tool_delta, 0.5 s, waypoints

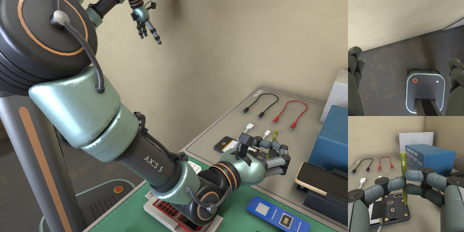R 223 319 409, 80 0 60, 60 -2 -80, 0, tips 0 -10 130, 12 6 131, -12 6 131. L -107 238 1104, 31 93 21, 55 0 -84, 126, tips 0 75 145, 12 -74 147, -12 -74 147. Base. Camera 398, 0 51 86, 100 0 0

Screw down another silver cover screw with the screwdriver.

R498502498449498500500t500516492i500483487m500481481 L500500500 B500500500
